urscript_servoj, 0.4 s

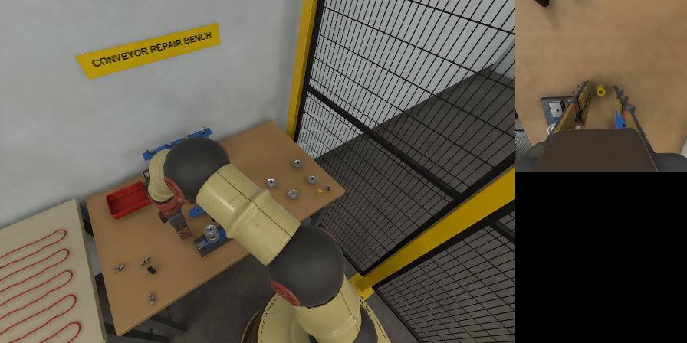R joints -34 32 34 81 0 34 -72, 537 337 28, -1 0 -100, 96 26 -1, 43. Torso joints 272. Base. Camera 51 174 937, 59 -19 -79, -30 -95 1
servoj([-0.5855, 0.5539, 0.5876, 1.4083, 0.0015, 0.5922, -1.2546])
rq_move(172)
set_torso([0.272])
set_base([0.000, 0.000, 0.0000])

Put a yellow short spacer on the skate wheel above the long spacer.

servoj([-0.5857, 0.5577, 0.5895, 1.4069, 0.0014, 0.5871, -1.2545])
rq_move(238)
set_base([0.000, 0.000, 0.0002])
